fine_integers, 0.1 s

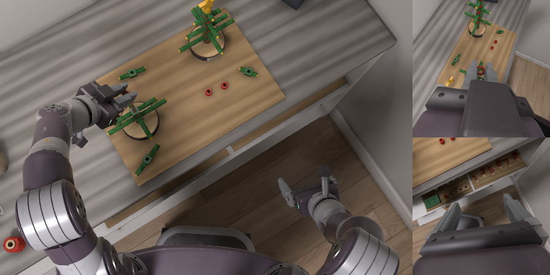R 332 -228 971, 56 21 -80, 35 -94 0, 94. L 489 212 1094, 55 -47 -69, -65 -76 1, 21. Base. Camera 148 8 2163, 22 1 -97, 7 -100 1
33167,-22771,97068,-28385,-5129,-9383,9400,48897,21193,109356,24915,-9172,10694,2090,0,0,0

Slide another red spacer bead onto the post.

33167,-22770,97068,-28382,-5129,-9390,9400,48906,21216,109063,24920,-9174,10700,0,6,-6,-1
